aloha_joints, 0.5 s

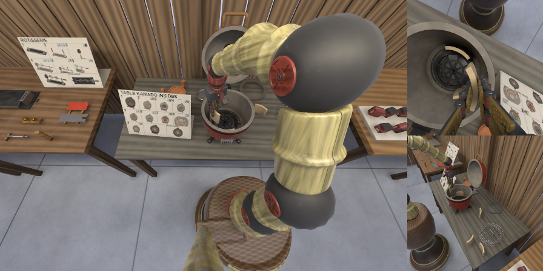R joints -12 6 19 107 1 47 -12, 513 105 272, 0 1 -100, -39 92 1, 11. Torso joints 186. Base. Camera 39 188 937, 45 -3 -89, -6 -100 0
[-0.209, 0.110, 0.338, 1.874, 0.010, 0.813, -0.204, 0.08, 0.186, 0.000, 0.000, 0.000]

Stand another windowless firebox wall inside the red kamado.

[-0.208, 0.147, 0.379, 1.881, -0.001, 0.730, -0.238, 0.00, 0.186, 0.000, 0.000, 0.000]
